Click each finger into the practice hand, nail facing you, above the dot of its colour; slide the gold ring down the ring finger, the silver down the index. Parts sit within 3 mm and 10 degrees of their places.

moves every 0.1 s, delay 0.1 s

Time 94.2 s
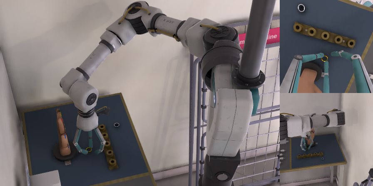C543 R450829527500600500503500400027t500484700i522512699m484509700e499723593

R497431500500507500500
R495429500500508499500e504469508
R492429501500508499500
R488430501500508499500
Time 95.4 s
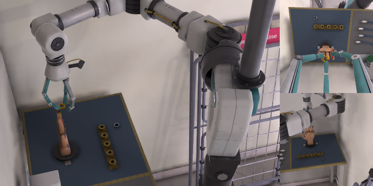C543 R428776531501600500477500403027t500484700i522512699m484509700e495701591

R493504501
hold
hold
hold
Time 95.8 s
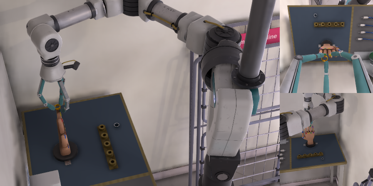C543 R425778532501600499475500403027t500484700i522512699m484509700e493702590

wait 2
R501500499
R501502499
R501507499
R501512499e501503501
R501517499
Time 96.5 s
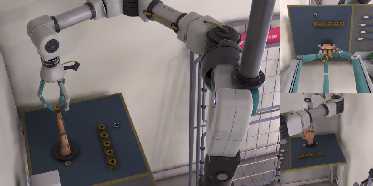C543 R425779532500600499475500403027t500484700i522512699m484509700e493703590

R501520499
R501525499
R501528499
R501531499
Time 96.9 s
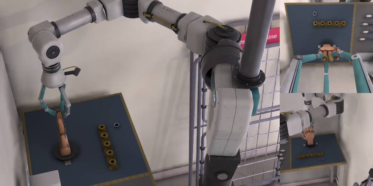C543 R425785532501600500475500403027t500484700i522512699m484509700e493704589

R501531499
R501526499
R501519499
hold
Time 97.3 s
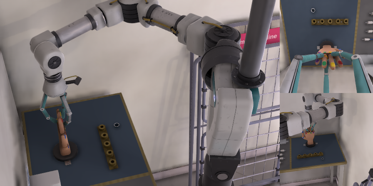C543 R425796532501600500475500403027t500484700i522512699m484509700e492709589

hold
R502500499
R502499499
hold
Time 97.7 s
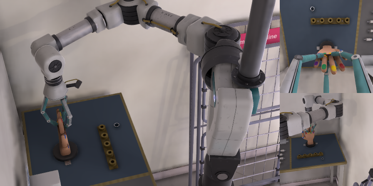C543 R425799532500600500475500403027t500484700i522512699m484509700e492710589

hold
Rt500501500m502499500
R501499499t500501500m500500501
Rt500499500i501501500m499500500
Rt500498500i502501500m499500499
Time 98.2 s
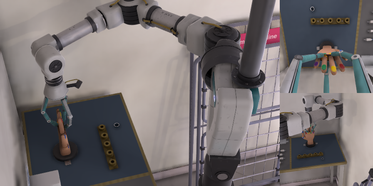C543 R425799532500600499475500403028t500483700i522512699m483510701e492710589

Rt500497500i503502500m498500499
R501496499t500497500i503502500m497501500
R501488499t500493499i504502500m495503499
R501475498i502501500
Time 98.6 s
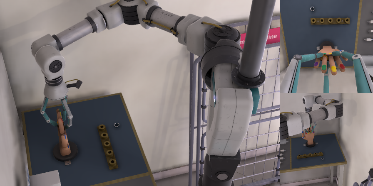C543 R425799532500600500475500403034t500480700i525514699m481511700e492710589

R501459498i500499500m498501499
R502448501500499500500i498499500
R508449513501493498500i497498500
R516461526502485496500i496498500
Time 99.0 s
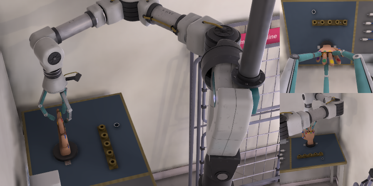C543 R425788532500600499475499403041t500474699i526514699m477513699e493706590

R528486536502478494500
R537508540502475493500e527500524
R544527539502474492500
R546536535502474491500
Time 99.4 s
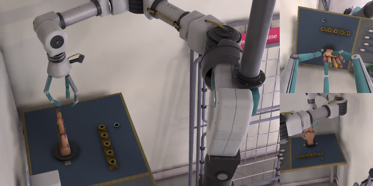C543 R432780543505600502495502400038t500474699i522512699m477513699e499703596

R546541532501474491500
R544543529500474491500
R544546528499474491500
R543547525499474491500
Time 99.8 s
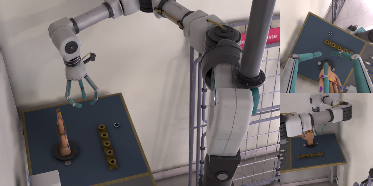C543 R450795556515599506529502404038t500474699i522512699m477513699e510708604

R543549523499474491500
R542551520498474491500
R540553517497474491500
R538555513497474490500e505516501
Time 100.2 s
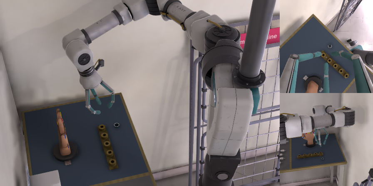C543 R464812564522597510556495417038t500474699i522512699m477513699e516714607

R532553507496475490500
R524549501496477491500
R515540498497484494500
R508530497499491497500
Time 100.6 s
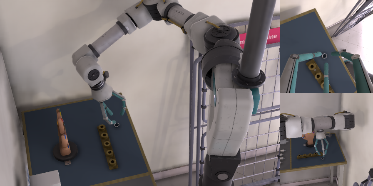C543 R474829567530594513576485436038t500474699i522512699m477513699e514719605

R503517498
hold
hold
hold
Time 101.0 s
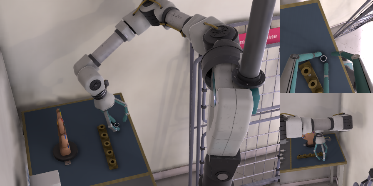C543 R475836567531594514578483440038t500474699i522512699m477513699e513722604

hold
Rt500503501m504498501
hold
Rt500504500m504498500
Rt500505499m505497499
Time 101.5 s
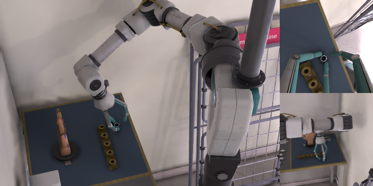C543 R475836567531594514578483440034t500477700i522512699m481511700e513722604

Rt500505499m505497499
Rt500505500m504498500
Rm504498500
Rt500504500m504497500
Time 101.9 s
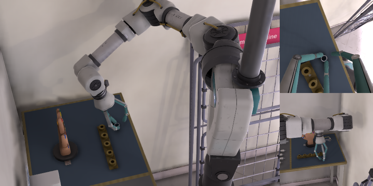C543 R475836567531594514578483440029t500481700i522512699m484509700e513722604

Rt500505500m505495499
Rt500506499m505493498
Rt500506498m504492498
Rt500506498m503491498
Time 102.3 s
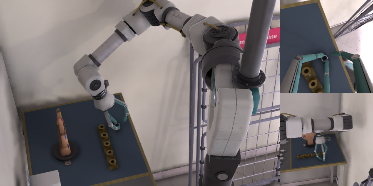C543 R475836567531594514578483440027t500483701i522512699m486510701e513721604

hold
hold
R501491499500501500500
R499480498500503500500
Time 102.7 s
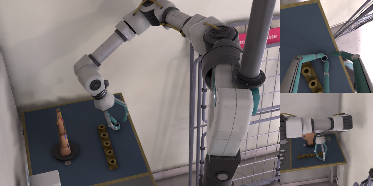C543 R475836567531594514578483440027t500484700i522512699m485509701e513721604

R493466493500510502500
R486456486500517504500t500499500m503502499
R479449480500523504500m504503499
R475446476500526504500m504504498
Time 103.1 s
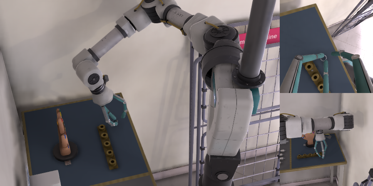C543 R473827565530595511573485433025t500485700i522512699m486507700e515718605

R472446473500527503500m501501499e491483497
R470447471500527503500m498499500
R468448470499527502500m497498501
R468449469499527502500m498498501
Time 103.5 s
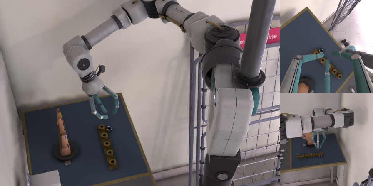C543 R464810556528596502551487415024t500484700i522512699m489509699e512713605

R467450469499528501500
R467451468499527500500
R465453467499527500500
R464455466498527499500
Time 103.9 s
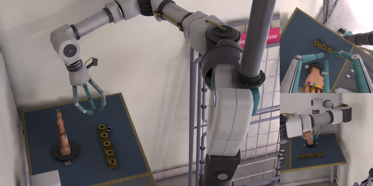C543 R453794546526596493522487403025t500484700i522512699m487508699e506709601

R462459464498527499500
R461462463498527498500
R462471463498527498500
R463479465498527497500
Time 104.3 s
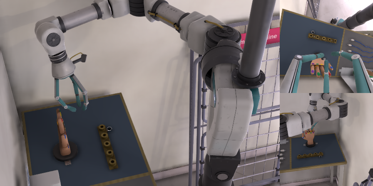C543 R440780534524596483491485402025t500484700i522512699m487508699e497706594

R471493472498524497500
R479502480498520497500
R489506488498513498500
R496503494
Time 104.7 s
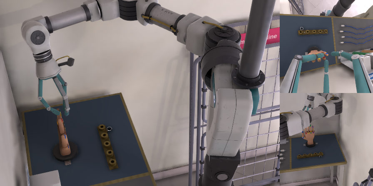C543 R428776523521594474461484409025t500484700i522512699m487508699e490706587

hold
hold
hold
hold
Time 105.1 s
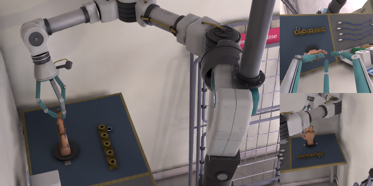C543 R427777522521594472458483411025t500484700i522512699m487508699e490707587

R506495503499488505500t500495500i496498500m495503500
R512492508498475509500t500490500i500501500m491505500e510494511
R519494515496465512500t500492500i501501500
R524502519496462513500
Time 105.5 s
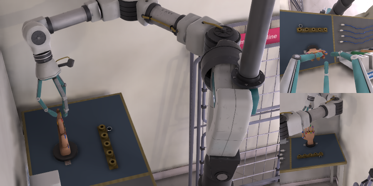C543 R429776524519595474473480406034t500477700i520512699m480511699e491706588

R526510522496461512500i501500500
R526515522497460512500
R525517521497460512500
R525519520497460511500
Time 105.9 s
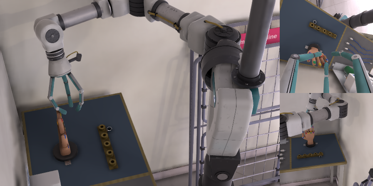C543 R437779531516596478520475405038t500475700i522513699m478513700e499706595

R525520519497460511500
R524521519498460510500
R524522518498460510500
R523523518498460509500
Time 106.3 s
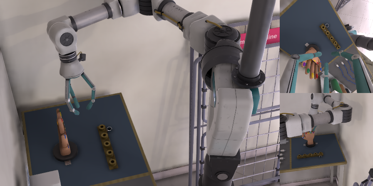C543 R445786539513597482562477425038t500475700i522513699m478513700e507709602

R522523518498459509500e525504515
R522524517499459509500
R522524516499459509500
R522525516500459508500
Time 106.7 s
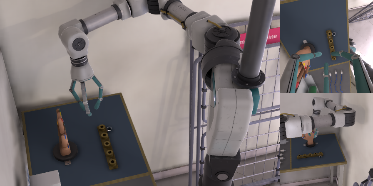C543 R452794545511598485591484462038t500475700i522513699m478513700e515711606

R521526516500459508500
R520527516500459507500
R519528515500459507500
R519528515500459506500
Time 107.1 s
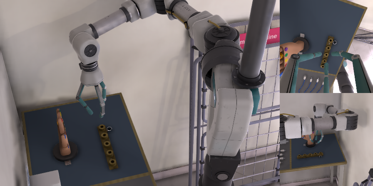C543 R458804551508599489599493508038t500475700i522513699m478513700e522713610

R518529514501459506500
R517530513501459506500e516503506
R516531512502459506500e513501505
R515531510502459505500e511503504
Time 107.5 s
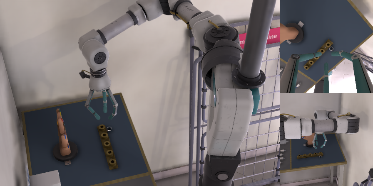C543 R463814556505600493585499552038t500475700i522513699m478513700e527715612

R514532510502459505500e508505502
R512533508502459504500
R510535506503459504500
R507535503503461503500
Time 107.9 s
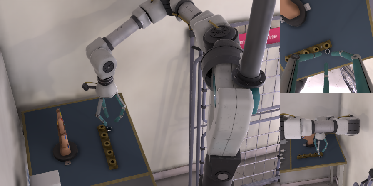C543 R467825560502600497552501585038t500475700i522513699m478513700e530716613

R504532501502472502500
R502526500
R501516499
R501507498500499501500
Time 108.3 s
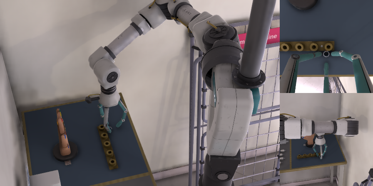C543 R468836561501600500524500597038t500475700i522513699m478513700e528719611

hold
hold
hold
Rt500504500i497498501
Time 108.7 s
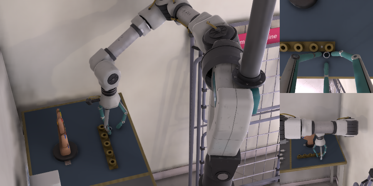C543 R468837561500600499524500597038t500475700i522513699m478513700e528720611

R501499499
Rt500504500i496498500
Rt500505500i495497500
Rt500505500i495497499
Rt500504500i495497500
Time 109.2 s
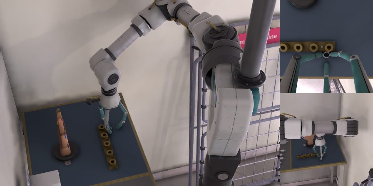C543 R468837561500600499524501597030t500481700i517510700m478513700e528720611

Rt500505499i494497499
Rt500506499i494496499
Rt500507499i494495498
Rt500507498i495493498
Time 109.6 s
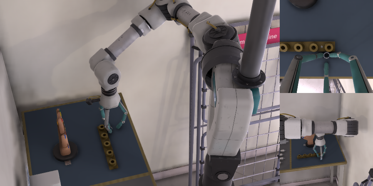C543 R468837561500600499524500597027t500483700i515510700m478513700e528720611

Ri495491498
Rt500505498i496491498
hold
hold
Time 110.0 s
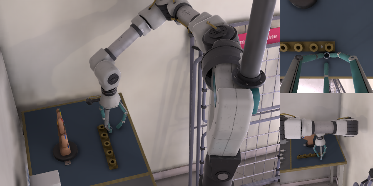C543 R468837561500600500524500597027t500484700i515510700m478513700e528720611

R500489499500499500500
R499478498500497500500
R493463493500491500500
R487452486500485500500
